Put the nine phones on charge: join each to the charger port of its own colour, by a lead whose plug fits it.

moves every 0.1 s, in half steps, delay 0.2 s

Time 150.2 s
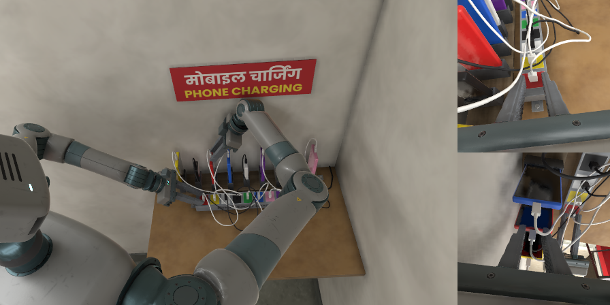C549 R471732449448585505499506400030e535675365 L459764424574567507507504400030e334680425

R539440442 L465420480
R548430418 L457410474
R549430400 L455412466
R547436388 L458422462
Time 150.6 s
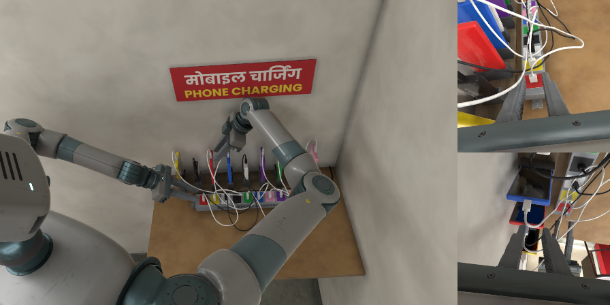C549 R476724442448586506499506400030e544672359 L454753422574567508507504400030e327673426

R545442380 L460432460
R542448378e574480409 L462442458
R540454376e570478405 L464448458
R536458373 L468452457
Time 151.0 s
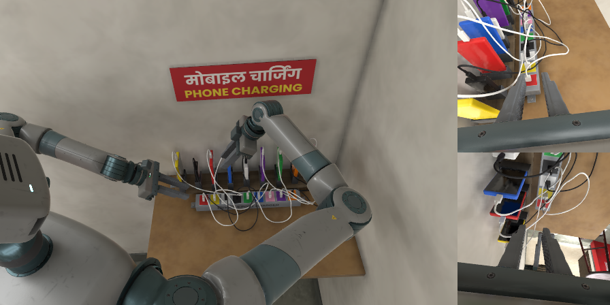C549 R484714424449586506499507400030e558669344 L447742416574567508507504400030e319667424

R534460373 L470458457
R529466383 L474466461
R525472397 L478472465
R517482425 L483482475
